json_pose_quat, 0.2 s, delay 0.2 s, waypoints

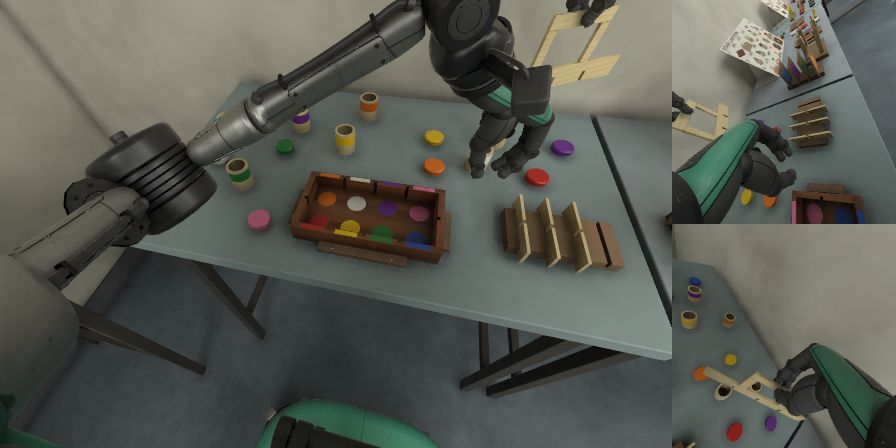R 665 -174 262, -1 0 -100, 88 47 -1, 1, tips 15 38 124, 24 53 126, 7 54 125, -10 42 56, -22 41 51. L 490 -95 139, -1 1 -100, -44 90 1, 17, tips 15 -31 124, 24 -63 125, 7 -63 125, -10 -40 66, -22 -39 60. Base. Camera 158 21 430, 56 18 -81, 24 -97 -5
{"right": {"position": [0.665, -0.174, 0.262], "rotation": [0.007, -0.514, -0.858, 0.002], "gripper": 0.001, "thumb": [0.015, 0.038, 0.124], "index": [0.024, 0.053, 0.126], "middle": [0.007, 0.054, 0.125], "ring": [-0.010, 0.042, 0.056], "little": [-0.022, 0.041, 0.051]}, "left": {"position": [0.490, -0.095, 0.139], "rotation": [0.002, 0.225, -0.974, -0.004], "gripper": 0.017, "thumb": [0.015, -0.031, 0.124], "index": [0.024, -0.063, 0.125], "middle": [0.007, -0.063, 0.125], "ring": [-0.010, -0.040, 0.066], "little": [-0.022, -0.039, 0.060]}, "base": [0.000, 0.000, 0.000]}

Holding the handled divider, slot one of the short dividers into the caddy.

{"right": {"position": [0.668, -0.172, 0.264], "rotation": [0.005, -0.516, -0.856, 0.001], "gripper": 0.000, "thumb": [0.016, 0.049, 0.121], "index": [0.022, 0.045, 0.123], "middle": [0.006, 0.049, 0.123], "ring": [-0.010, 0.043, 0.056], "little": [-0.021, 0.041, 0.051]}, "left": {"position": [0.492, -0.188, 0.104], "rotation": [-0.002, 0.103, -0.995, 0.000], "thumb": [0.015, -0.030, 0.124], "middle": [0.006, -0.062, 0.124], "little": [-0.021, -0.039, 0.060]}}
